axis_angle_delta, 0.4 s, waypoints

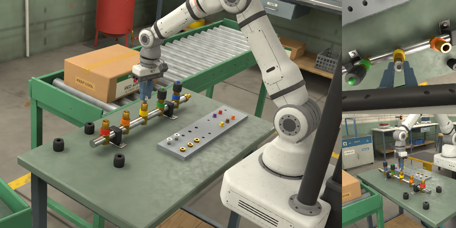R 622 27 135, -1 0 -100, 16 99 0, 18. Base. Camera -378 1245 866, 52 -73 -45, -77 -63 12

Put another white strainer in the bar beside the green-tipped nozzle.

position: 0.0 0.0 -1.0; gripper: 1.2
